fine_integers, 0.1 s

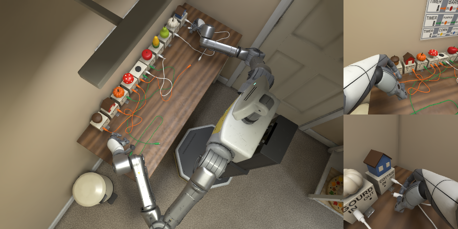R 618 -567 47, 49 15 -86, 28 -96 -1, 0, tips 18 40 122, 19 60 123, 7 48 68, -11 47 60. L 520 336 202, 0 -54 -84, -100 0 0, 5, tips 17 -36 122, 18 -66 124, 7 -47 80, -11 -44 72. Base. Camera 220 455 1513, 11 -27 -96, -84 -54 6
61757,-56737,4733,-29213,-4098,-8103,0,1794,3991,12187,1936,6047,12289,713,4842,6753,-1070,4699,6021,51974,33599,20214,19001,-18911,5599,476,1724,-3568,12197,1824,-6644,12399,666,-4684,7967,-1074,-4373,7155,0,0,0

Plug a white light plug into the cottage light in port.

63758,-57679,3818,-29965,-1704,-8030,0,2094,6191,11086,2335,4048,11094,713,4844,6745,-1069,4705,6020,51983,33586,20220,18995,-18913,5605,439,1756,-3560,12195,1851,-6572,12386,652,-4711,8006,-1074,-4370,7125,0,1,-1
